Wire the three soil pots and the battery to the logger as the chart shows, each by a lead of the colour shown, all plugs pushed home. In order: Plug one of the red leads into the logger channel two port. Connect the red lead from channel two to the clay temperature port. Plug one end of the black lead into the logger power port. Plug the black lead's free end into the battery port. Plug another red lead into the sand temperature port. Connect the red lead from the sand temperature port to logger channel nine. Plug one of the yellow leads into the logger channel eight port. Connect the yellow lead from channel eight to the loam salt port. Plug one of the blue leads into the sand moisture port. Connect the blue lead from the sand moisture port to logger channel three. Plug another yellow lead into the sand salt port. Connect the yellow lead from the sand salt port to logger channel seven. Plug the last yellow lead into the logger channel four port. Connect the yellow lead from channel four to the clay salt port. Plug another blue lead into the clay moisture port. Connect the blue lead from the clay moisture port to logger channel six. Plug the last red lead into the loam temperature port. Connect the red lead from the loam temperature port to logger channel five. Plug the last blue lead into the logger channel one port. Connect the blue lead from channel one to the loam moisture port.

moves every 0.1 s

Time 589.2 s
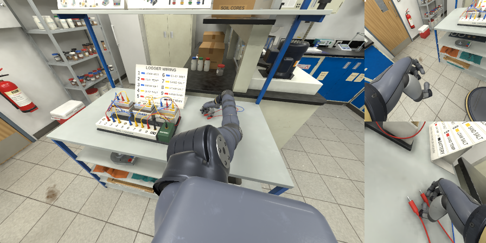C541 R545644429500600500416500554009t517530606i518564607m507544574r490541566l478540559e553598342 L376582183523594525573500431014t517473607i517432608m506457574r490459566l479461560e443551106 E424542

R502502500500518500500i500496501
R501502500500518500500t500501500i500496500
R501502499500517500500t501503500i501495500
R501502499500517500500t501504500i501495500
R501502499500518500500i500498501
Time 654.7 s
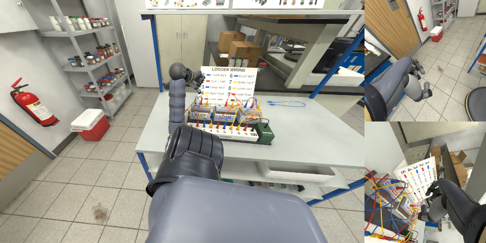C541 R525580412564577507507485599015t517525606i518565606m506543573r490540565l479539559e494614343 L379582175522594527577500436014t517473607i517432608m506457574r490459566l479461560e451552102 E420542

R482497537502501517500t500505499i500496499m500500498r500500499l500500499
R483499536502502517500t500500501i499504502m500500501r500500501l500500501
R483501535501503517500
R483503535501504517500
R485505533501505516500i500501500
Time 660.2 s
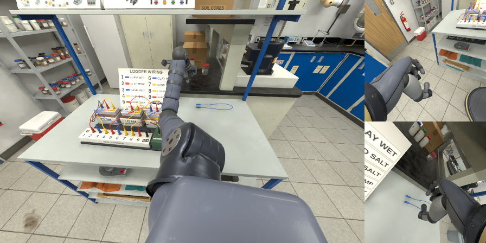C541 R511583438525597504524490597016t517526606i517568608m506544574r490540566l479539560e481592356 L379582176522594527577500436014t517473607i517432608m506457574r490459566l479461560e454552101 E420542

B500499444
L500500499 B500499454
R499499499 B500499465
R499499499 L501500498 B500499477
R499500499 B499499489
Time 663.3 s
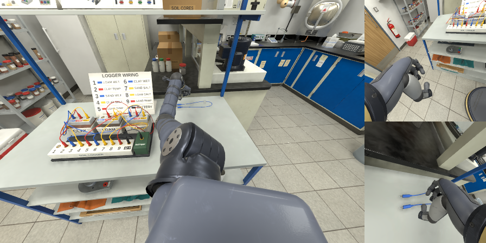C541 R499623452500600500546500589016t517526606i517568608m506544574r490540566l479539560e481596353 L379582175522594527577500436014t517473607i517432608m506457574r490459566l479461560e451552102 E420542

R491535497500504500500
R493530498
R494524498500501500500
R497519499
R499516500
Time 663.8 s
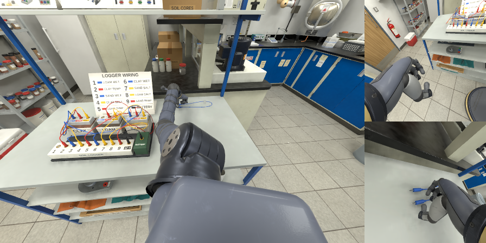C541 R495639451500600500550500587016t517526606i517568608m506544574r490540566l479539560e481601350 L379582175522594527577500436014t517473607i517432608m506457574r490459566l479461560e451552102 E420542

R500513500
R500510500
R500507499
R500504500500499500500t501504500i501496500
R501502500500493500500t501505500i501495500
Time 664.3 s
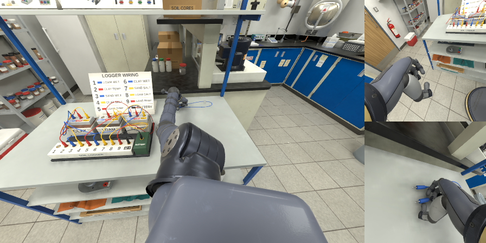C541 R495644452500600500549500587015t517526606i517567607m506544574r490540566l479539560e481602350 L379582175522594527577500436014t517473607i517432608m506457574r490459566l479461560e451552102 E420542

R500501500500486500500
R500501500500483500500i500496500
R500501501500483500500i500496500
R500501501500483500500t500502500i500496500
R500501501500483500500t499503500i500496501
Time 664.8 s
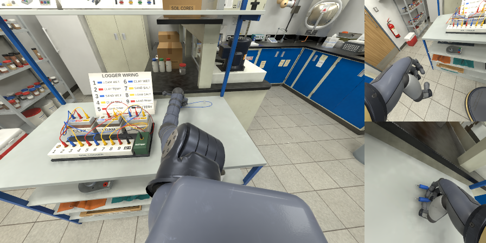C541 R495644452500600500521500598006t518531606i518560607m506544574r490540566l479539560e485605349 L379582175522594527577500436014t517473607i517432608m506457574r490459566l479461560e451552102 E420542

R500501501500483500500t499504500i500496501
R499501500500482500500i501496500
R499501500500482500500t500500499i500499499
R499502500500484501500t501503498i501496498m500500498r500500498l500500499
R500501500500491501500t501507496i501494496m500500497r500500497l501500497
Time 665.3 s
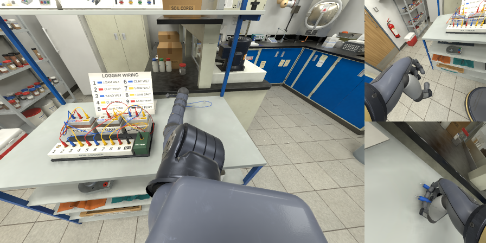C541 R495644452500600501489499599003t517533606i519557607m506544574r490540566l478539559e490605350 L379582175522594527577500436014t517473607i517432608m506457574r490459566l479461560e451552102 E420542

R500501500500497500500t501508496i501493496m500500497
Rt501509496i501492496m500500497r500500497l501501497
Rt501508497m500500497r500500497
Rm500500497l500500498
Rm500500497r500500497l500500498
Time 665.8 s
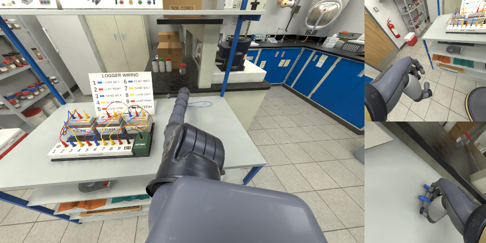C541 R495644452500600501486499599000t518535605i519557607m506544569r490540561l479540556e490605350 L379582175522594527577500436014t517473607i517432608m506457574r490459566l479461560e451552102 E420542

R500500500t501510495i502490495m500500497l500500498
R500496500t502515492i503485492m500500497r500501497l500501498
R500491500t502516491i504484491m500500497l500501498
R500484500t502517491i504483490m500501498r500501498l500501498
R500478499m500501498r500501499
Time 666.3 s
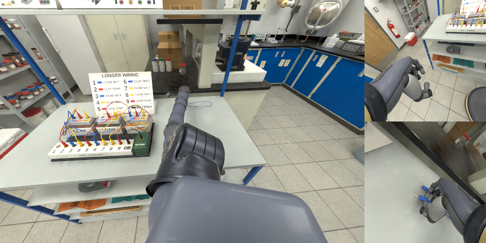C541 R495642452500600501486499599000t518536605i519556608m507544564r490541558l478541552e490605350 L379582175522594527577500436014t517473607i517432608m506457574r490459566l479461560e451552102 E420542

R500473496500499499500r500501499
R500470493501497498500t502517490i504483488r500501499
R499471492502493494500
R498473492504488491500
R498475491505486490500
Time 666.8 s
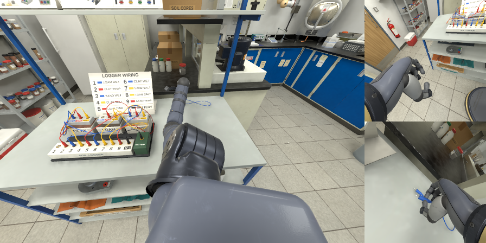C541 R495625449508599506475496597000t518536605i519556608m507545563r490542556l478541551e489605350 L379582175522594527577500436014t517473607i517432608m506457574r490459566l479461560e451552102 E420542

R499475490505487489500e500505496
R499473490505487489500
R498472489505486490500
R498471488505486490500
R499470488505487490500
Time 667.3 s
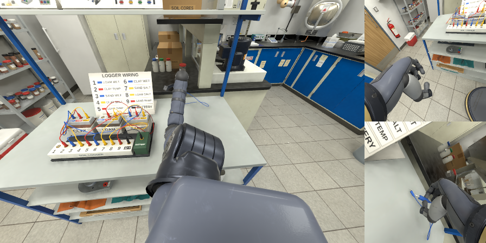C541 R495609443525595521450494586000t518536605i519556608m507545563r490542556l478541551e491607348 L379582175522594527577500436014t517473607i517432608m506457574r490459566l479461560e451552102 E420542

R499468487505487489500
R498467486505487489500
R498466486505487490500
R499466485505487490500
R499467484507487491500
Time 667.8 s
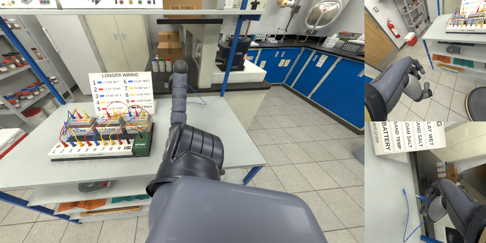C541 R494592437536586537431498572000t518536605i519556608m507545563r490542556l478541551e496607350 L379582175522594527577500436014t517473607i517432608m506457574r490459566l479461560e451552102 E420542

R499468484509488492500
R500470485511489494500
R500472486513489496500
R500473486513489496500
R499473486513489496500
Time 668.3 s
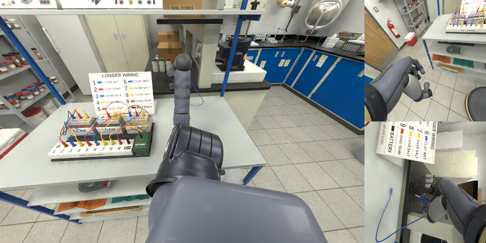C541 R494573428534569564415493552000t518536605i519556608m507545563r490542556l478541551e500608350 L379582175522594527577500436014t517473607i517432608m506457574r490459566l479461560e451552102 E420542

R500472485513489496500
R500472485514489496500
R500471485514490496500
R500471484513490496500
R500471484513489496500t501517491i504483487r499501499
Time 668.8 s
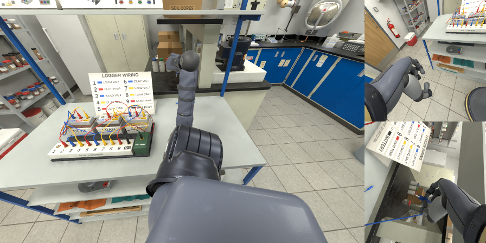C541 R493556421523546586406489531000t518536605i519556608m507545563r490542556l478541551e502607350 L379582175522594527577500436014t517473607i517432608m506457574r490459566l479461560e451552102 E420542

R499471485514489495500
R500471485514490495500
R500471485513489496500e499491507
R500472485513489496500
R500472485514489496500
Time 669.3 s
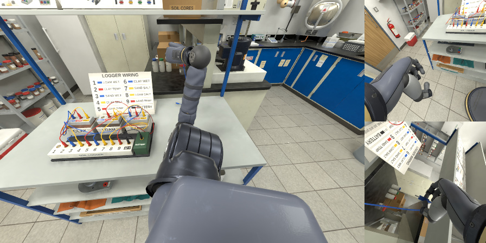C541 R493539412506520598401492508000t517536605i519556608m507545563r490543556l478541551e503604353 L379582175522594527577500436014t517473607i517432608m506457574r490459566l479461560e451552102 E420542

R499472485514489496500
R499471485513489496500
R499465482511489497500
R498459480509489498500
R497457478506489499500
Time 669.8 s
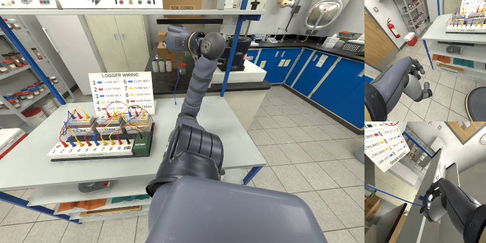C541 R491520403486497599401499486000t517536605i519556608m507545563r490543556l478541551e506593360 L379582175522594527577500436014t517473607i517432608m506457574r490459566l479461560e451552102 E420542

R497456478504490500500
R497456478503491501500
R496457477502491501500
R495457477502490501500
R494457477502490501500
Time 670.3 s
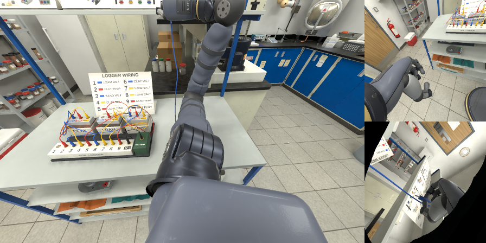C541 R488495390467492594405500467000t517536605i519556608m507545563r490543556l478541551e512570368 L379582175522594527577500436014t517473607i517432608m506457574r490459566l479461560e451552102 E420542

R492458477503490501500
R489459476503489501500
R485461475502489501500
R481464474502489501500t502516492
R476468474502489501500
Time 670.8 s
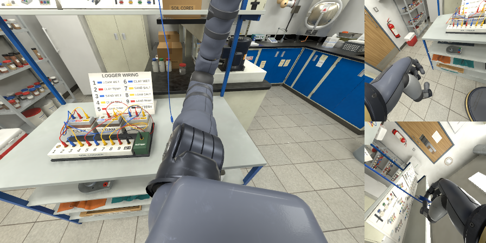C541 R480473375449488585414500449000t517536606i519556608m507545563r490543556l478541551e520549368 L379582175522594527577500436014t517473607i517432608m506457574r490459566l479461560e451552102 E420542

R472471474500489500500
R468476474499489500500
R465480474500489500500
R462484475500489499500
R462486476499489499500
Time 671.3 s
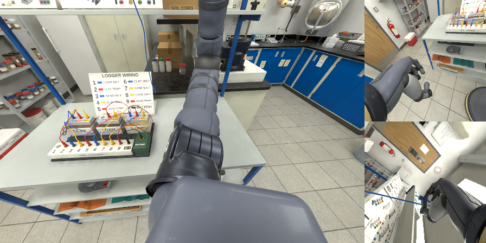C541 R464461362434489575425500434000t517536606i519556608m507545563r490543556l478541551e522535366 L379582175522594527577500436014t517473607i517432608m506457574r490459566l479461560e451552102 E420542

R465489478499490500500
R469491481500492500500
R474492484500493500500e492488498
R478494487500494500500
R481495490500495500500
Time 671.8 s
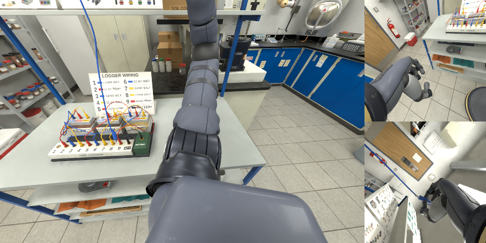C541 R445455349423491563437500422000t517536606i519556608m507545563r490543556l478541551e519526364 L379582175522594527577500436014t517473607i517432608m506457574r490459566l479461560e451552102 E420542

R486496492500496500500
R493497495
hold
hold
hold
